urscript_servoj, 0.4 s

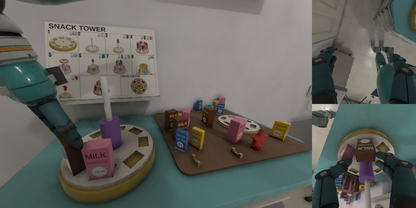R joints 114 28 -97 90 98 -82 64, 448 -11 130, 8 -24 -97, 95 32 0, 54, tips 0 -36 145, 12 35 147, -12 35 146. L joints 93 103 -52 126 -60 101 -38, 312 325 322, 0 0 -100, 0 -100 0, 126, tips 0 75 145, 12 -74 147, -12 -74 147. Torso joints 469. Base. Head -35 18. Camera 184 -53 263, 78 -54 -31, -57 -82 0
servoj([1.9953, 0.4906, -1.6933, 1.5793, 1.7189, -1.4334, 1.1178]) # right
rq_move(146) # right
set_thumb([0.000, -0.036, 0.145]) # right
set_index([0.012, 0.035, 0.147]) # right
set_middle([-0.012, 0.035, 0.146]) # right
servoj([1.6245, 1.7924, -0.8990, 2.2026, -1.0505, 1.7690, -0.6693]) # left
rq_move(0) # left
set_thumb([0.000, 0.075, 0.145]) # left
set_index([0.012, -0.074, 0.147]) # left
set_middle([-0.012, -0.074, 0.147]) # left
set_torso([0.469])
set_base([0.000, 0.000, 0.0000])
set_head([-0.6070, 0.3138])

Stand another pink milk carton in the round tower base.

servoj([2.0377, 0.7471, -1.7076, 1.9304, 1.7057, -1.4445, 1.1915]) # right
rq_move(197) # right
set_thumb([0.000, -0.025, 0.144]) # right
set_index([0.012, 0.026, 0.146]) # right
set_middle([-0.012, 0.026, 0.145]) # right
servoj([1.6210, 1.7911, -0.9018, 2.2024, -1.0529, 1.7667, -0.6706]) # left
set_base([0.000, 0.000, 0.0001])
set_head([-0.6048, 0.3139])
